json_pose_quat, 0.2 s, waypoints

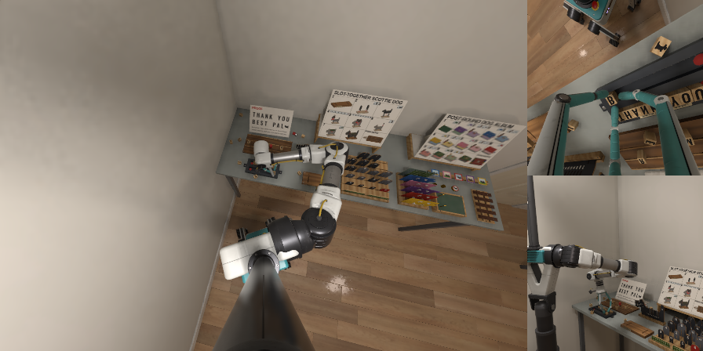R 443 -216 38, -12 -21 -97, 99 1 -12, 25, tips 0 -21 200, 12 7 197, -19 10 200. Base. Camera 30 -26 1145, 34 -11 -93, -31 -95 0
{"arm": {"position": [0.443, -0.216, 0.038], "rotation": [0.033, 0.695, 0.709, -0.118], "gripper": 0.025, "thumb": [0.000, -0.021, 0.200], "index": [0.012, 0.007, 0.197], "middle": [-0.019, 0.010, 0.200]}, "base": [0.000, 0.000, 0.000]}

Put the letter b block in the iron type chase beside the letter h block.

{"arm": {"position": [0.462, -0.222, 0.070], "rotation": [0.036, 0.703, 0.703, -0.103], "gripper": 0.037, "thumb": [0.000, -0.026, 0.200], "index": [0.020, 0.012, 0.198], "middle": [-0.023, 0.013, 0.200]}}
